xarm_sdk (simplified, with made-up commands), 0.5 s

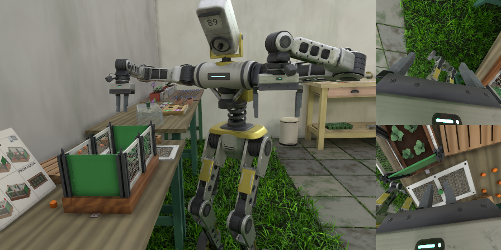R 384 -369 256, 21 8 -98, 39 -92 1, 26. L 349 361 292, 0 0 -100, 50 -87 0, 110. Base. Camera 1130 654 457, -75 -62 -23, -63 78 -5
right.set_servo_cartesian([384.2, -368.9, 255.7, 179.6, -12.8, 22.9])
right.set_gripper_position(203)
left.set_servo_cartesian([348.9, 361.1, 292.1, 180.0, 0.0, 30.0])
left.set_gripper_position(850)
base.move(0.0, 0.0, 0.0)

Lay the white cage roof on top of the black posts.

right.set_servo_cartesian([384.6, -369.7, 254.7, 179.6, -12.7, 22.9])
left.set_servo_cartesian([350.8, 360.3, 291.7, 180.0, 0.1, 30.0])
base.move(77.3, -6.3, -9.8)
